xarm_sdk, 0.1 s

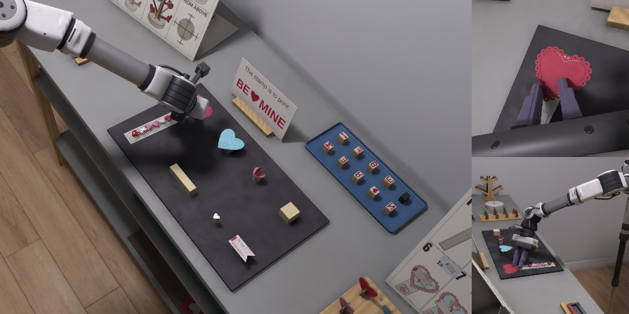R 864 73 29, 41 35 -84, 51 -85 -10, 23. Base. Camera 330 -573 1040, 43 37 -82, 74 -66 9
arm.set_servo_cartesian([864.2, 72.8, 28.7, -172.9, -32.1, 27.1])
arm.set_gripper_position(180)
base.move(0.0, 0.0, 0.0)

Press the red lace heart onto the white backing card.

arm.set_servo_cartesian([863.8, 73.8, 26.7, -172.9, -32.1, 27.2])
arm.set_gripper_position(179)
base.move(-0.1, 0.0, 0.0)
